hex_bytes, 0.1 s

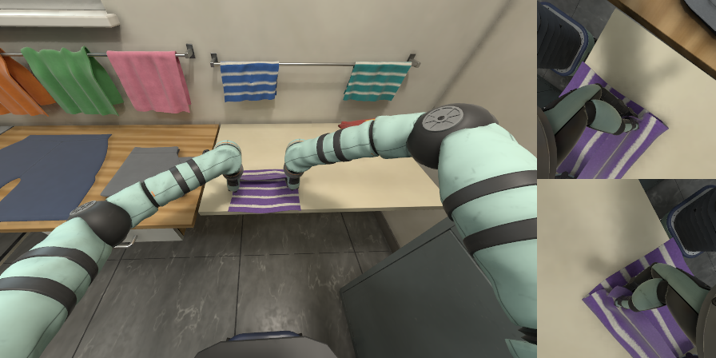R 84 501 457, -16 59 79, 11 81 -58, 0, tips 13 34 105, 18 43 106, 4 41 106. L -111 501 447, 8 59 80, 5 -81 59, 0, tips 12 -31 105, 19 -41 105, 7 -40 106. Base. Head -3 34. Camera 1270, 1 75 67, 100 -1 0

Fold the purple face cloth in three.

80180B8067E0813816FFF8008008008008008008008008007FE7F07FE800800800FFF800800800800800800800800800800800800800800
